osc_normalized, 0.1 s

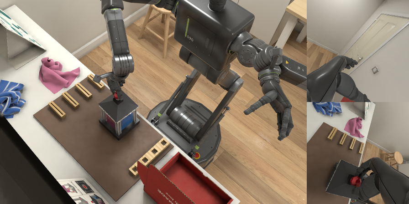R 469 -83 1046, 8 33 -94, -22 -92 -34, 26, tips 16 25 124, 21 66 126, 4 66 125, -9 40 66, -21 39 60. L 366 461 1373, 98 12 -19, 12 -99 4, 96, tips 15 12 123, 21 -106 124, 4 -106 125, -13 -107 122, -28 -104 102. Base. Camera 969 537 2205, -42 -35 -84, -70 71 5

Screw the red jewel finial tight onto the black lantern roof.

[0.000, 0.000, 0.000, 0.000, 0.000, 0.000, 0.76, -0.008, -0.040, 0.012, -0.001, 0.023, 0.010, -0.001, 0.014, 0.005, 0.000, 0.000, 0.000, 0.000, 0.000, 0.000, 0.000, 0.000, 0.000, 0.000, 0.000, 0.000, -1.00, 0.000, 0.000, 0.000, 0.000, 0.000, 0.000, 0.000, 0.000, 0.000, 0.000, 0.000, 0.000, 0.000, 0.000, 0.000, 0.000, 0.000, 0.000]
